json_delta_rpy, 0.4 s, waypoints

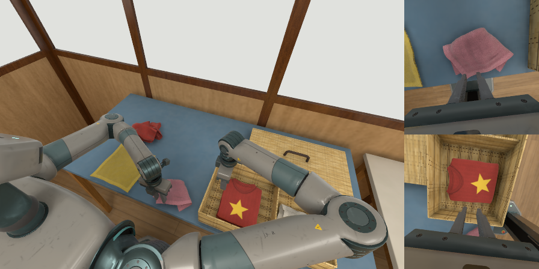R 464 -312 947, 0 0 -100, -100 0 0, 30. L 341 -49 827, 0 0 -100, 0 -100 0, 30. Base. Camera 63 -366 1658, 64 26 -72, 38 -93 1

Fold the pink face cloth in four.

{"right": {"position": {"x": 0.1, "y": 0.0, "z": 0.0}}, "left": {"position": {"x": 0.0, "y": 3.5, "z": -30.3}}}
